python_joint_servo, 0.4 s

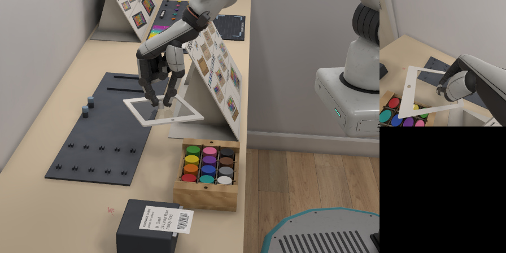R joints -19 17 104 -34 33 51, 675 201 181, -1 20 -98, 95 -30 -7, 0, tips 21 52 176, 23 81 178, 9 64 89, -15 61 80, -31 60 72. Torso joints 523. Base. Camera 801 1549 859, -13 -86 -49, -99 13 2
arm.servo_j([-0.336, 0.293, 1.819, -0.588, 0.585, 0.888])
arm.gripper.move(0.000)
arm.move_thumb(0.021, 0.052, 0.176)
arm.move_index(0.023, 0.081, 0.178)
arm.move_middle(0.009, 0.064, 0.089)
arm.move_ring(-0.015, 0.061, 0.080)
arm.move_little(-0.031, 0.060, 0.072)
torso.move(0.523)
base.move(0.000, 0.000, 0.000)

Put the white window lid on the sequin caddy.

arm.servo_j([-0.613, 0.328, 1.868, -1.073, 0.892, 1.475])
arm.move_thumb(0.025, 0.067, 0.171)
arm.move_index(0.024, 0.068, 0.173)
arm.move_little(-0.031, 0.059, 0.073)
